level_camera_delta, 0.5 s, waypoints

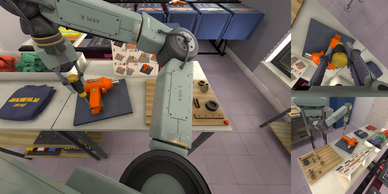R -251 288 303, -1 100 -1, -76 -2 -65, 31. Base. Head 20 50. Camera 536, 0 77 64, 100 0 0

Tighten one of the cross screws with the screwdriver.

R500508500500488500491 B500500500
